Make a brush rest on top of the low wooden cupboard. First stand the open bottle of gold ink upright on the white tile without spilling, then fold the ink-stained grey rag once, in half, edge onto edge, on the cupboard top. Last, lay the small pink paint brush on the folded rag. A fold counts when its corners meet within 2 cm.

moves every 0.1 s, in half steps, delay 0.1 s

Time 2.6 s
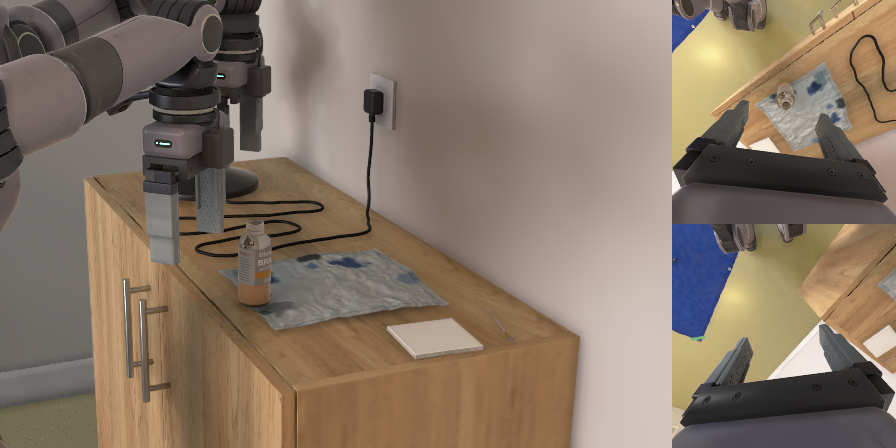C517 R462590523500600500531500595094e427546460 L466591609500600499533501594094e420542665

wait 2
L499502502500498500500
L501504503
L502506505501496498500
L501508507501492498500
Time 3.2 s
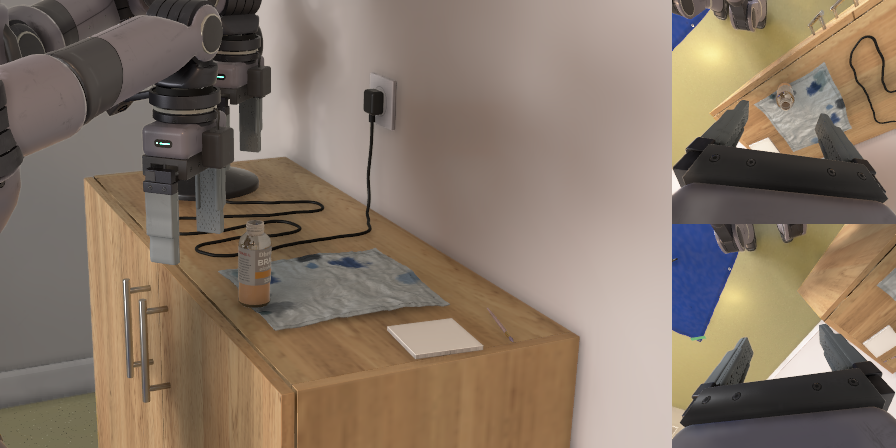C517 R462590523500600500531500595094e427546460 L466591609500600499532501595094e420543665

L501510507499490497500e490512507
L501512507499490497500e493518506
L503516508499490497500e493518506
L504518506499490497500e496520505
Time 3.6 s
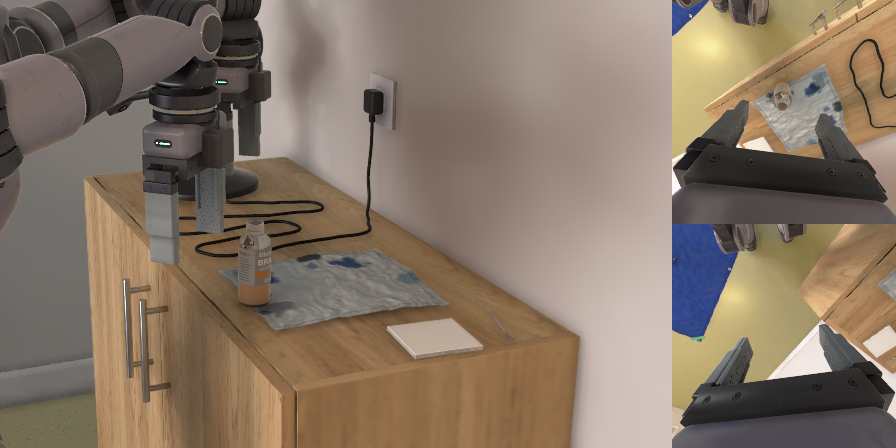C517 R462591523500600500531500595094e427546460 L467593611502600499526500597094e419545666

L503518503499490497500e496518505
L504518502499490497500e499516502
L504518500499490497500e501520503
L503520499499490497500e502520501
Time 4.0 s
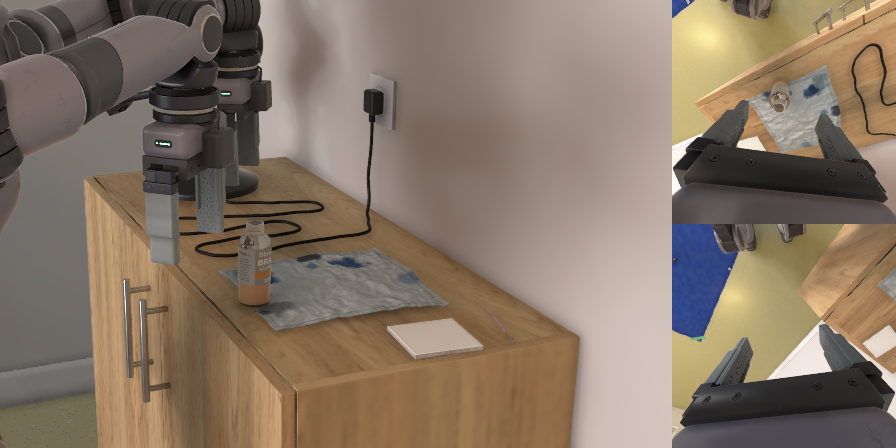C517 R462591523500600500531500595094e427546460 L467597612504600499518501598094e418548666

L503518497501490498500e506518501
L504518495501492498500e509516500
L505516494499494497500e507512499
L503514493499494497500e506510501
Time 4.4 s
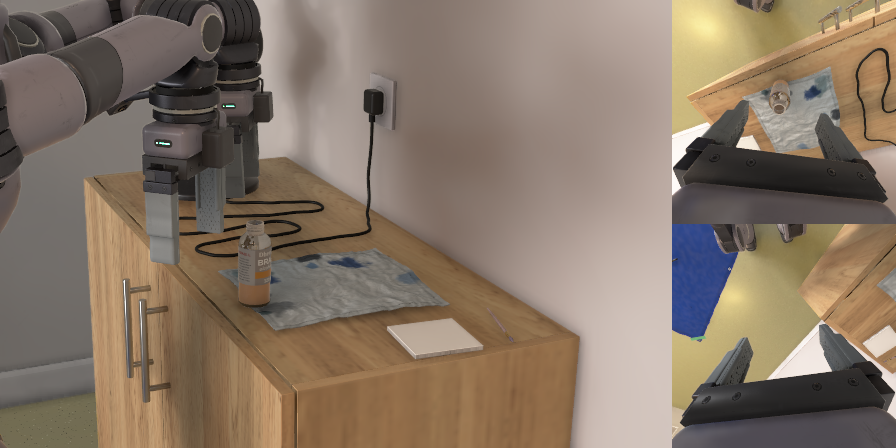C517 R462590523500600500531500595094e427546460 L468601611505600499511501599094e419552667

L503512493502496496500e507508499
L505510494502496496500e507508499
L504508495e507506499
L503506497e504504500
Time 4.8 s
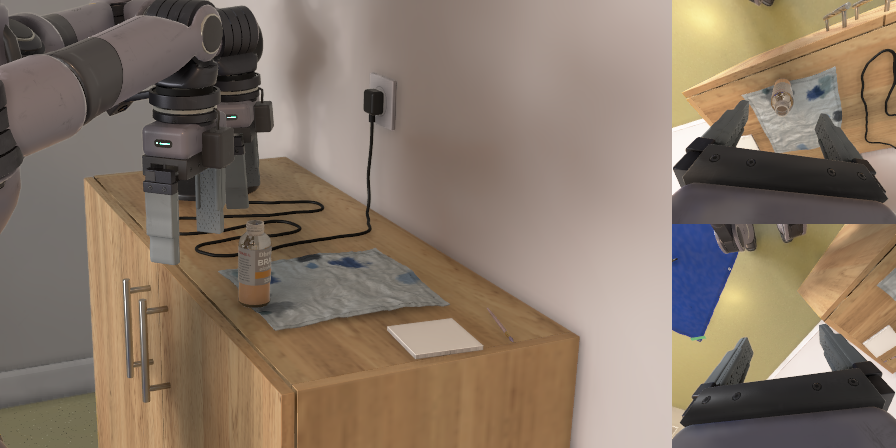C517 R462591522500600500531500595094e427547460 L469604610508600499508500600094e420554666

L502504496501498498500e504502500
Le502502501
hold
hold
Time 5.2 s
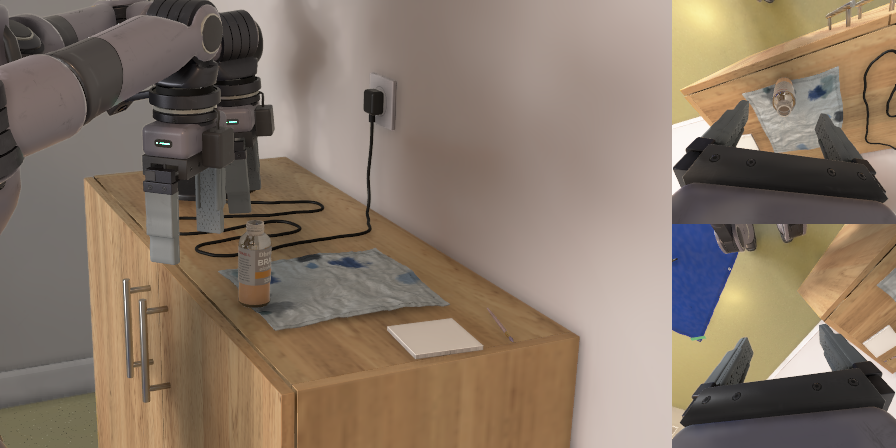C517 R462590523500600500531500595094e427547460 L470605609509600500506500600094e421555666

L502514501500500500491
L504530500
L507550499
L508564497
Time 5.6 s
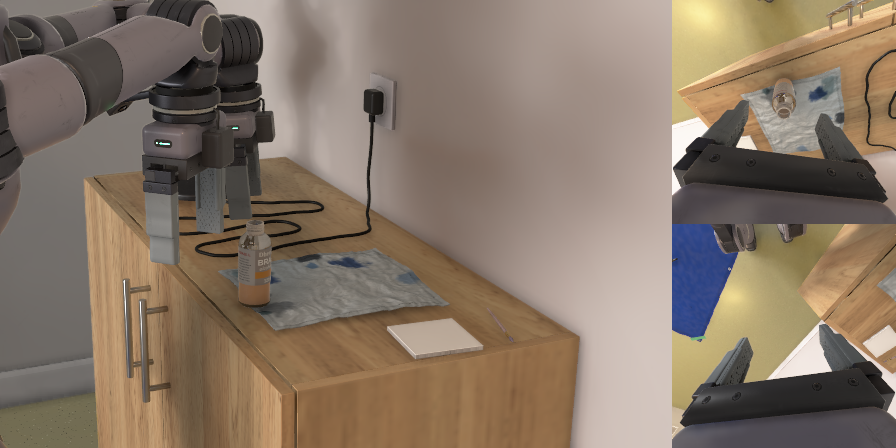C517 R462590523500600500531500595094e427547460 L470608609509600500506500600085e421555666

L508566497
L507558499
L504546500
L504538500
